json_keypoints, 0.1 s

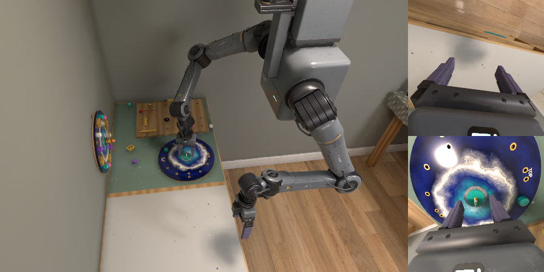R 405 -153 55, 0 -1 -100, 96 -26 0, 59. L 246 349 171, 9 18 -98, -7 98 18, 94. Base. Camera 499 887 1233, -12 -69 -71, -99 15 3
{"right": {"points": [404.6, -152.6, 175.4, 366.5, -142.9, 55.3, 442.7, -163.7, 55.4]}, "left": {"points": [234.7, 326.8, 288.5, 241.4, 404.7, 181.1, 249.9, 292.8, 161.0]}, "base": [0.0, 0.0, 0.000]}

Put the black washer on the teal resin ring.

{"right": {"points": [413.1, -179.6, 206.9, 379.8, -171.3, 86.9, 446.4, -189.4, 87.0]}, "left": {"points": [234.8, 326.5, 288.5, 241.4, 404.4, 181.1, 249.9, 292.5, 160.9]}}
